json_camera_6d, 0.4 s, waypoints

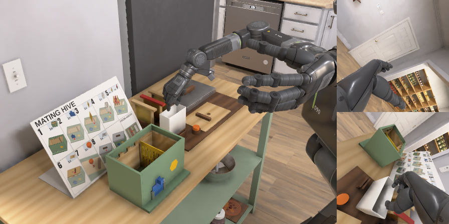R 20 -26 1448, -20 74 64, -62 41 -67, 27, tips 15 18 124, 15 76 125, 6 43 74, -10 40 66, -21 39 60. L 130 -77 538, -97 -24 9, 23 -65 73, 96, tips 15 12 123, 21 -106 124, 4 -106 125, -13 -107 122, -28 -104 102. Camera 889, 0 -85 -53
{"right": {"position": [0.020, -0.026, 1.448], "rotation": [0.759, 0.532, -0.376, -0.621, 0.414, -0.666], "gripper": 0.027, "thumb": [0.015, 0.018, 0.124], "index": [0.015, 0.076, 0.125], "middle": [0.006, 0.043, 0.074], "ring": [-0.010, 0.040, 0.066], "little": [-0.021, 0.039, 0.060]}, "left": {"position": [0.130, -0.077, 0.538], "rotation": [0.112, -0.724, -0.680, 0.228, -0.648, 0.727], "gripper": 0.096, "thumb": [0.015, 0.012, 0.123], "index": [0.021, -0.106, 0.124], "middle": [0.004, -0.106, 0.125], "ring": [-0.013, -0.107, 0.122], "little": [-0.028, -0.104, 0.102]}}

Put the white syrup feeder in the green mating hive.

{"right": {"position": [0.020, -0.023, 1.449], "rotation": [0.756, 0.536, -0.376, -0.624, 0.415, -0.663], "gripper": 0.030, "thumb": [0.015, 0.014, 0.124], "index": [0.015, 0.080, 0.125], "middle": [0.006, 0.044, 0.074], "ring": [-0.010, 0.041, 0.066], "little": [-0.021, 0.039, 0.060]}, "left": {"position": [0.131, -0.077, 0.537], "rotation": [0.112, -0.724, -0.681, 0.228, -0.648, 0.726], "gripper": 0.096, "thumb": [0.015, 0.012, 0.123], "index": [0.021, -0.106, 0.124], "middle": [0.004, -0.106, 0.125], "ring": [-0.013, -0.107, 0.122], "little": [-0.028, -0.104, 0.102]}}
